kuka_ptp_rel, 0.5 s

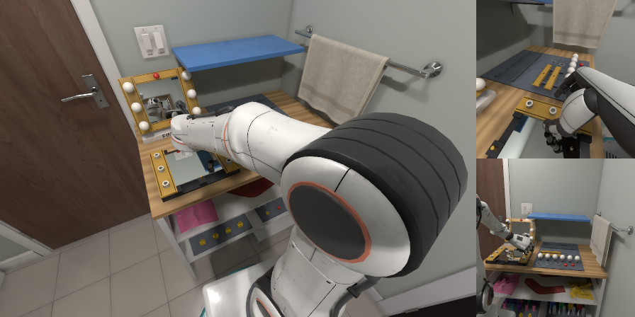R joints -17 -4 124 -75 62 128, 600 -4 78, 52 5 -85, 13 -99 3, 45, tips 21 19 177, 22 111 178, 9 61 99, -14 57 86, -31 56 78. Torso joints 335. Base. Head -20 45. Camera 17 129 584, 67 -24 -71, -34 -94 0

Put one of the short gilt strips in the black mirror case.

PTP_REL {A1 0.06, A2 -0.65, A3 -0.64, A4 0.55, A5 0.78, A6 -1.64}
GRIP(45.1)
SET_thumb({thumb_x 0.0, thumb_y 1.4, thumb_z 0.0})
SET_index({index_x 0.0, index_y 1.6, index_z 0.0})
SET_middle({middle_x 0.0, middle_y 0.9, middle_z 3.0})
SET_ring({ring_x 0.1, ring_y -0.3, ring_z 4.9})
SET_little({little_x 0.3, little_y 0.4, little_z 4.6})
